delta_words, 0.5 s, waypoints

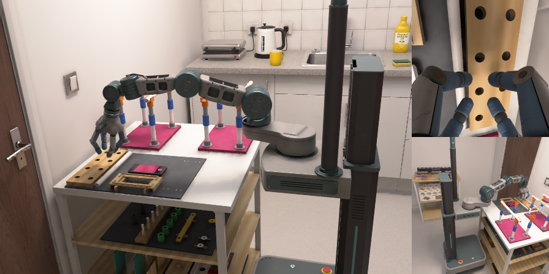R -444 682 1587, -26 96 8, -47 -20 86, 40, tips 0 -30 157, 29 0 157, 0 29 157, -29 0 157. Base. Camera 1578, -2 38 93, 100 6 0

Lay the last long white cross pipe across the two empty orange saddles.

R down 46 near 1 open 1t500500500i500500500m500500500r500500500 B500500500
